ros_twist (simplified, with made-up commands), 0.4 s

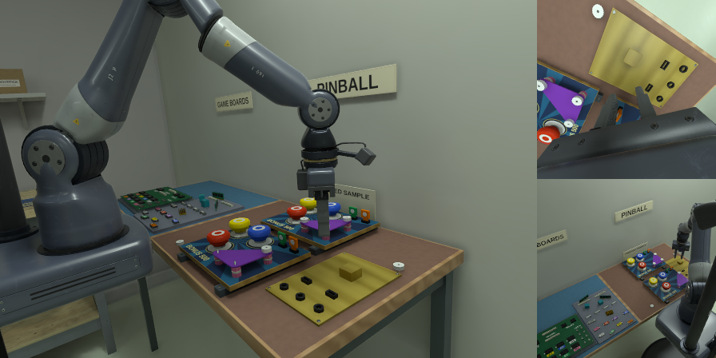R 438 -295 84, 0 0 -100, -71 -70 0, 33. Base. Camera 12 -725 312, 56 80 -21, 80 -59 -9

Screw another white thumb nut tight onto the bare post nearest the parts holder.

twist: {linear: {x: 0.136, y: -0.115, z: -0.025}, angular: {x: -0.01, y: 0.01, z: 0.74}}
gripper: {position: 0.033}
cmd_vel: {linear: {x: 0.000, y: 0.000}, angular: {z: 0.000}}
